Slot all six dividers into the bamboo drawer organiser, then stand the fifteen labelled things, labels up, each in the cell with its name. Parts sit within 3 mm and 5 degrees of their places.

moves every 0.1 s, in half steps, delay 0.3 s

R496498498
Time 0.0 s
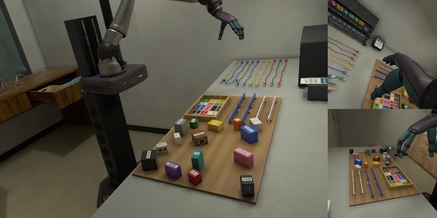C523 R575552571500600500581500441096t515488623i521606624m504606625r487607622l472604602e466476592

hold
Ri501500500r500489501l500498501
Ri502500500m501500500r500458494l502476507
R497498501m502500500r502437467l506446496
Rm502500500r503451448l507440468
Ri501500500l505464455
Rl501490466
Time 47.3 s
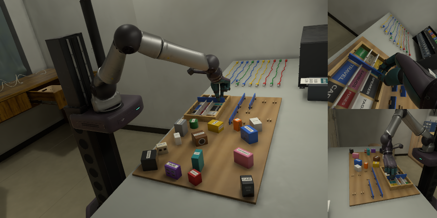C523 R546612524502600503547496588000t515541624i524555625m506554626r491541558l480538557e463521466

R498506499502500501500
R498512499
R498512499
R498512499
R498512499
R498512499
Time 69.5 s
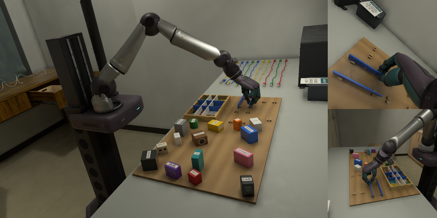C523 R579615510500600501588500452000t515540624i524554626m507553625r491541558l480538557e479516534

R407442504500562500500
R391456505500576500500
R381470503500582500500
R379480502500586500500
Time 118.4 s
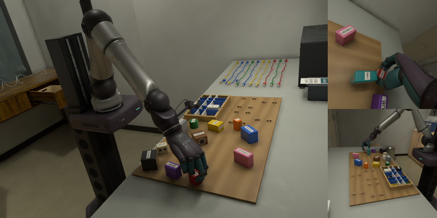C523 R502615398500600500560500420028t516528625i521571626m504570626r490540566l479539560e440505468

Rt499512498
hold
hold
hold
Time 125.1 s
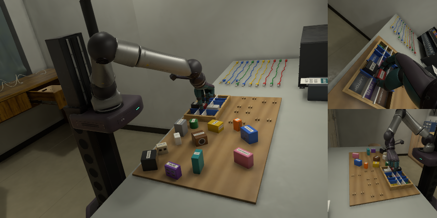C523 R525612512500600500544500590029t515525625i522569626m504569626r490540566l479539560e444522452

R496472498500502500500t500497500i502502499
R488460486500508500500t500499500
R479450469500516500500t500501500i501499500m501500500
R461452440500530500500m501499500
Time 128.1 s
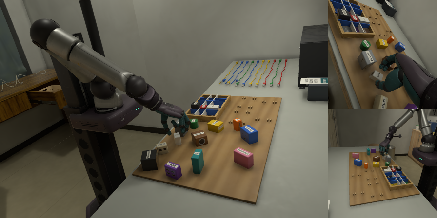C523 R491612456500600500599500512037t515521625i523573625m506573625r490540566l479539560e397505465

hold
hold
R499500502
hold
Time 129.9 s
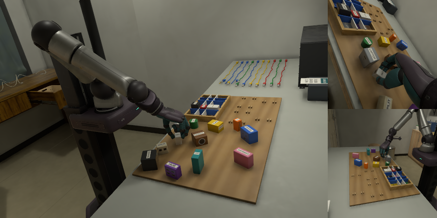C523 R491615457500600500599500511021t516532625i522569626m504567627r490540566l479539560e398506463

Rt499505499i499497500
Rt499507498
Rt499509498
Rt498510498
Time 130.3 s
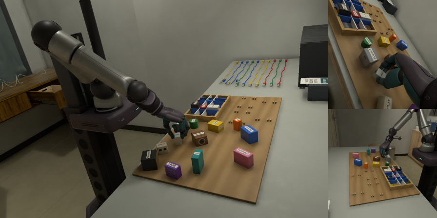C523 R491615457500600500599500511020t516531625i521567627m504565627r490540566l479539560e398506463

hold
hold
R500490500
R499476502
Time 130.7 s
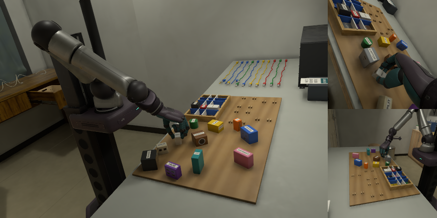C523 R491615457500600500599500511019t516532625i521567627m504565627r490540566l479539560e398506463

R500456504500498500500
R502434510
R506412516500494500500
R513398530500490500500
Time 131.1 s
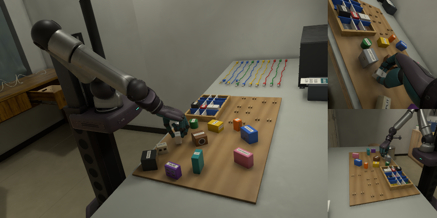C523 R491612457500600500599500512019t515533625i521567627m503566627r490540566l479539560e397505465

R529414565500476500500
R545440602500464500500
R559470632500454500500
R565488643500448500500
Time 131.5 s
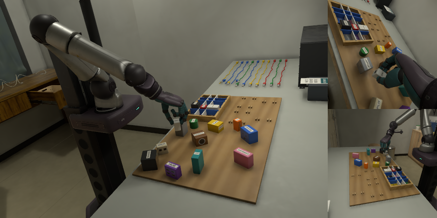C523 R493597461500600499599500517019t515533625i521567627m503566627r490540566l479539560e394500474

R566498646501448498500
R566502646501448498500
R566504646503448499500
R566504646503448499500
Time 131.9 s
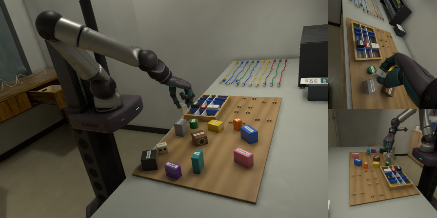C523 R504593484500600499590500544019t515533625i521567627m503566627r490540566l479539560e403500471

R566504646501448498500
R564506645501448498500
R559514636501452498500
R552526622501456498500
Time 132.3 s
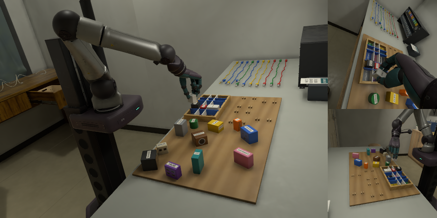C523 R515594508500600500572500569019t515533625i521567627m503566627r490540566l479539560e421502466

R542532599501464498500
R533536580501472498500
R524534556501480498500
R516530539501486498500
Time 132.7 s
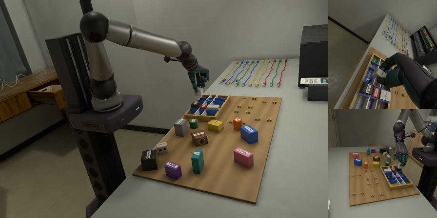C523 R524598530501600500552500586019t515533625i521567627m503566627r490540566l479539560e443508465

R508522523
R502516512500496500500
hold
hold
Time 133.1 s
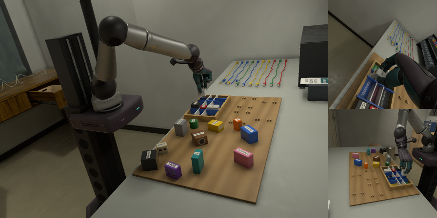C523 R528603538501600500543499590019t515533625i521567627m503566627r490540566l479539560e453513466

hold
R498498499
hold
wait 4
R497498497
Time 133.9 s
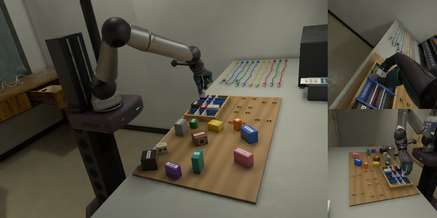C523 R528604538501600500543499590019t515533625i521567627m503566627r490540566l479539560e454513466

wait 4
R497500501
R497502501503498499500
R497506501
R498508499
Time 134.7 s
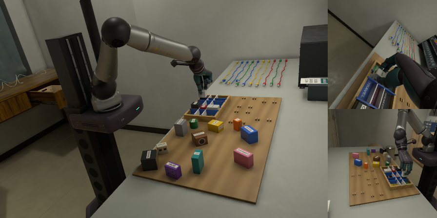C523 R528604538501600500543499590019t515533625i521567627m503566627r490540566l479539560e454513466

R498510499
R498512499
R498512499
R498512499
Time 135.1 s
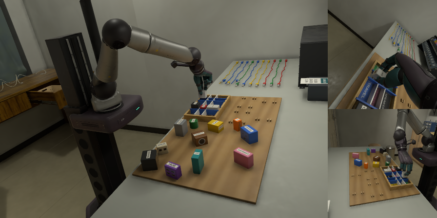C523 R528606538501600502542498591019t515533625i521567627m503566627r490540566l479539560e455515465

R497510501
R497510501
R497510501
R498512499
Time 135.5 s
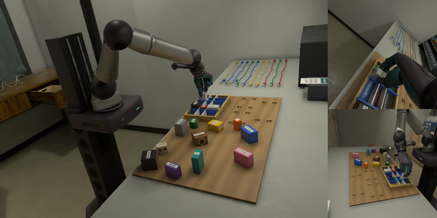C523 R528608538501600501542498591019t515533625i521567627m503566627r490540566l479539560e456516465

R498512499
R498512499
R498512499
R498512499
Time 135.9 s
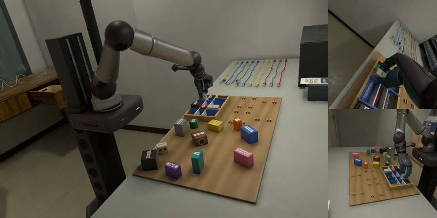C523 R528610538501600501542498591019t515533625i521567627m503566627r490540566l479539560e457517465

hold
R496504500
R496502498t498502499
Rt498502498
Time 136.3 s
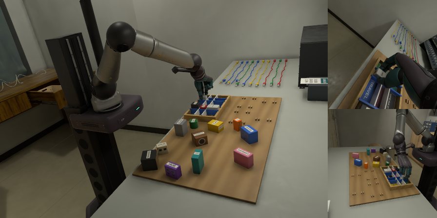C523 R528612538501600502542498591019t515533625i521567627m504566627r490540566l479539560e458518464

R498498499t498501498m500497499
Rt498504499i500499500
Rt499508498
Rt500512497i500498500
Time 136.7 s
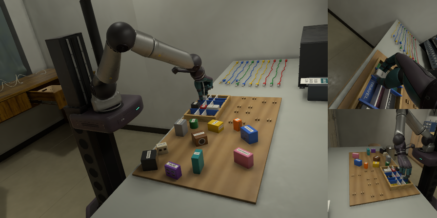C523 R528612538501600502542498591020t514530625i521566627m503565627r490540566l479539560e458518464

hold
hold
R497498501t499501500i500498500m500497499
R497494501t499500500i500499500m500499500
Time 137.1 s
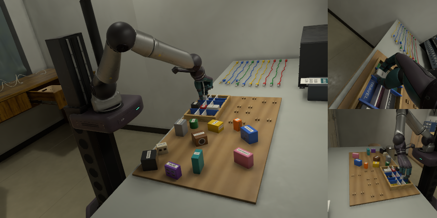C523 R528612538501600502542498591019t514533624i521567627m503566627r490540566l479539560e458518464

R497492501t500499500i500501500m500501500
R498490499t500497500i499504500m500503500
R498482499t500495499i499507499m500505499
R497474497500498500500t501483499i500514498m501515498
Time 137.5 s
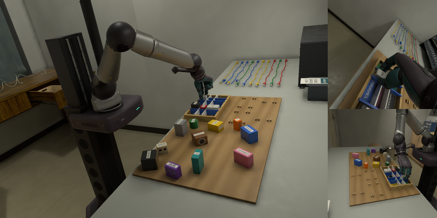C523 R528611538501600501542498591021t513531625i521567627m503567627r490540566l479539560e458517465

R493462482500496500500t501479500i502517498m502518498
R489456460500490500500i503512499m502513499
R484456430500484500500i502504500m502505500
R481462403500478500500t501497500i501500500
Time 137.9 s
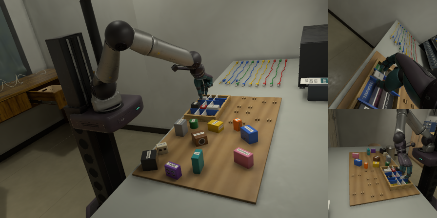C523 R528608538501600501541498591051t514516624i521582626m504581626r490540566l479539560e456516464

R475474376499474502500i501499500
R470486357499470502500
R468496347499468502500
R469500345500466500500
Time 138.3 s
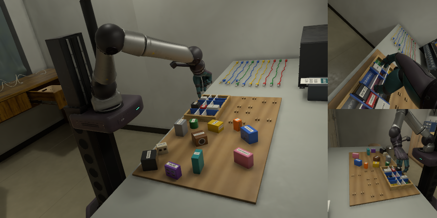C523 R525601523501600501531498595064t515508624i523586626m506586626r490540566l479539560e447519456

R469500345500466500500
R467500344499466502500
R468502342497466501500
R469502345497466501500
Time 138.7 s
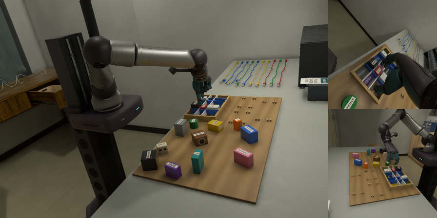C523 R521601498501600502512498599064t515507624i524586626m506586626r490540566l479539560e439526447

R471504355497468501500
R472506368497470501500e502540479
R476512389497476501500
R480516409497480501500
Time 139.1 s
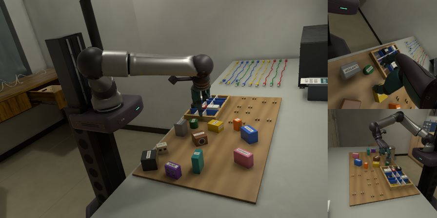C523 R516601472501600501493499600064t515507624i524586626m506586626r490540566l479539560e435533442

R485520433497486501500
R491520455499488502500
R493518475
R497514488
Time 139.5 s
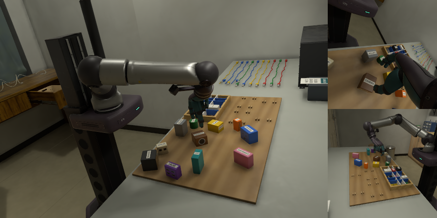C523 R512604455500600501481500598064t515507624i524586626m506586626r490540566l479539560e435538439

hold
hold
hold
hold
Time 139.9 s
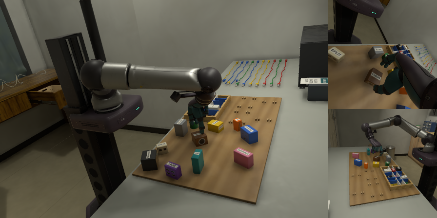C523 R512606451500600501477499597064t515507624i524586626m506586626r490540566l479539560e436540439

hold
R497510501498500499500
R497522501
R496530500
R497530501
R497528501
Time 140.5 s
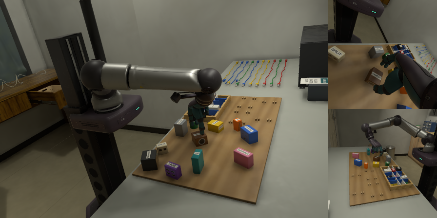C523 R512609451500600500477500597064t515507624i524586626m506586626r490540566l479539560e436541438

R499524502
R499518502
R499512502
hold
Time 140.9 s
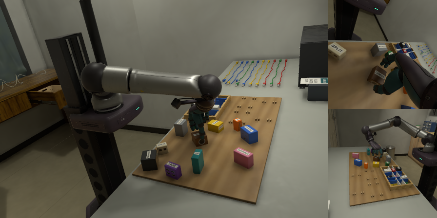C523 R512613451500600500478500597064t515507624i524586626m506586626r490540566l479539560e437543438

hold
hold
Rt501508500i497493500m498494500
Rt502512500
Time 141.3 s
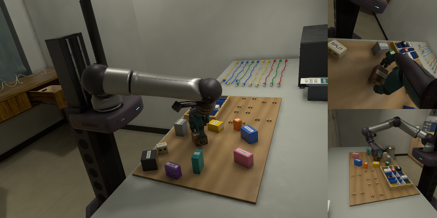C523 R512615451500600500477500597064t515507624i524586626m506586626r490540566l479539560e437544437

Ri498493500m498494500
Ri500494500m500494500
Rt500506500i500493500m500494500
Rt500509499m500494499
Ri500495499m500493498
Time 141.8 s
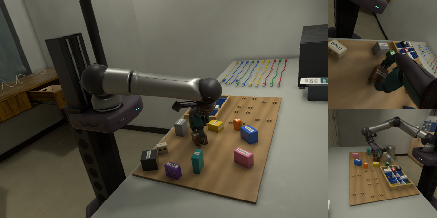C523 R512615451500600500477500597048t517516625i521578626m504579626r490540566l479539560e437544437

Rt501510499i500496499m500494499
hold
hold
R497488501
R498476504
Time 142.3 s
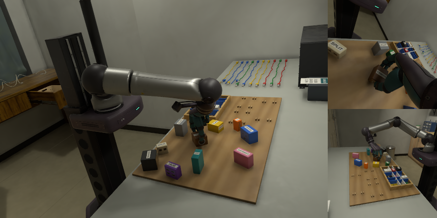C523 R512614451500600500477500597047t517516625i521578625m504577626r490540566l479539560e437544437

R502460510501512498500
R505452519500524500500
R511448531500544500500
R515448541500558500500e457458510
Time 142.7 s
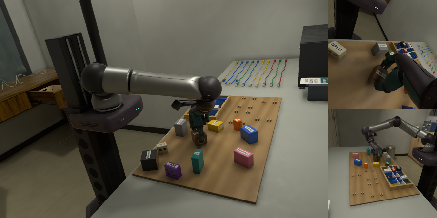C523 R512611451500600500479500598047t517515625i521578625m504577626r490540566l479539560e436542438

R519452552500574500500
R522458560501582498500
R523466562501588498500
R524474565501590498500
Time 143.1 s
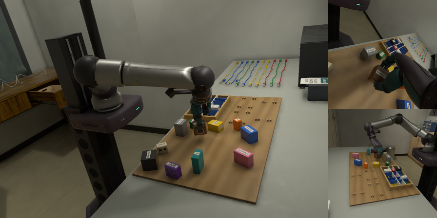C523 R514603457500600500509500600047t517515625i521578625m504577626r490540566l479539560e430535440

R524484565503590499500
R525490563501590498500
R525494563501590498500
R523496562500592500500
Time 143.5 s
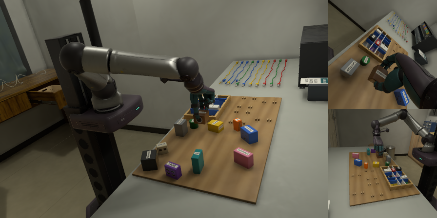C523 R518598468500600500557500583047t517516625i521578625m504577626r490540566l479539560e421522446

R522498564500592500500
R523498562500590500500
R521496557501580498500
R519496547499568497500e543436643
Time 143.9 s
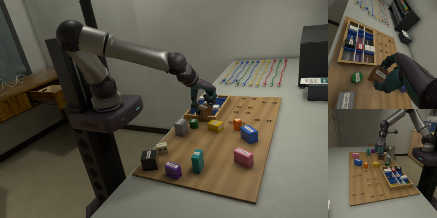C523 R523598478499600500590501543047t517516625i521578625m504577626r490540566l479539560e422505463

R515496541499560497500e540454630
R513498536499554497500e536466618
R512498533501550498500e535476606
R511500531501546498500e531484594
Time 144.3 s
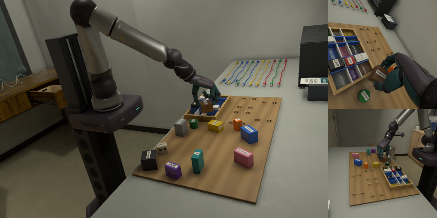C523 R526598487499600500600501501047t517516625i521578625m504577626r490540566l479539560e429492487

R511504531501544498500e530492583
R510508533500544500500e531498574
R510514528500540500500
R508518521500532500500
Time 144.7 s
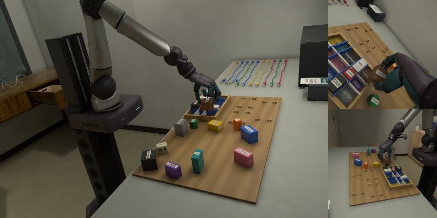C523 R528599492500600501597500474047t517516625i521578625m504577626r490540566l479539560e435489504

R505520513501522498500
R501518507
R498512504
hold
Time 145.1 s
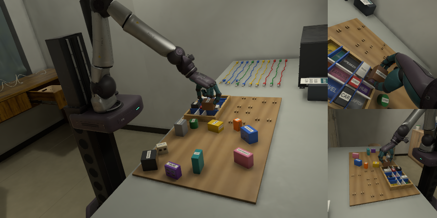C523 R530602497500600501589500455047t517516625i521578625m504577626r490540566l479539560e440489512

hold
hold
R498500499497500501500
R498502499497500503500
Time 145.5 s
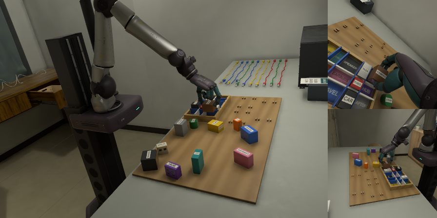C523 R530604497501600501589500454047t517516625i521578625m504577626r490540566l479539560e441490513

R498504499494498504500
R498506499496498505500
R498510499
R498512499
R498512499
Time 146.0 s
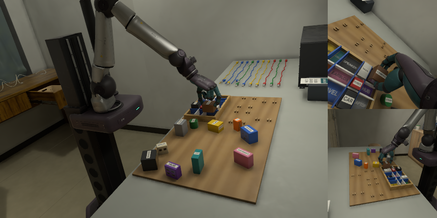C523 R530604497499600499589500454047t517516625i521578625m504577626r490540566l479539560e443490514

R496512498
R496512498
R496512498
R498512499
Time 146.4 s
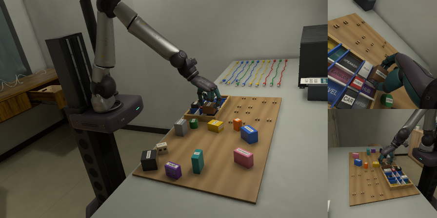C523 R530607497498600498589501455047t517516625i521578625m504577626r490540566l479539560e445491514

R498512499
R497512501
R496512498
R496512498
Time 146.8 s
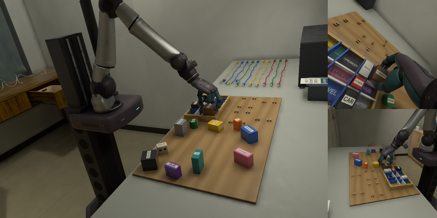C523 R530609497498600498589501455047t517516625i521578625m504577626r490540566l479539560e447491515

R498512499
R498510499
R496508498
hold
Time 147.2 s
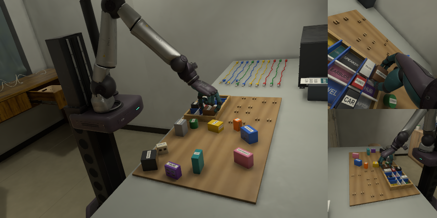C523 R530611497498600498589501455047t517516625i521578625m504577626r490540566l479539560e449492517

hold
R497498501
hold
hold
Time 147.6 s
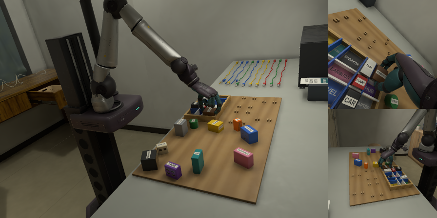C523 R530613497498600498589501455047t517516625i521578625m504577626r490540566l479539560e450493518

R498496499t500508499m500496499
R498494499t500503500i500499500m500498500
R498490499t500499500i500501500m500501500
R498488499t500497500i500503500m500503500
